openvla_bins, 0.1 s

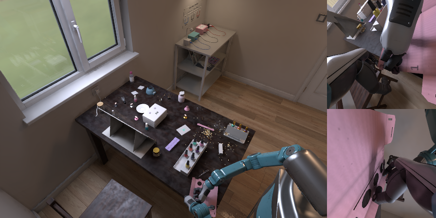R 187 570 1279, -68 36 64, -29 67 -68, 22, tips 15 21 106, 17 72 106, 6 43 74. L 164 616 1239, 2 74 67, 49 58 -65, 22, tips 17 -21 106, 17 -72 108, 6 -44 74. Base. Camera 2058, 0 -71 -71

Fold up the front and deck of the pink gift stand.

128 128 128 128 128 128 59 128 128 128 128 128 128 128 128 128 129 126 127 128 134 134 58 128 128 128 128 128 128 128 128 128 128 128 128
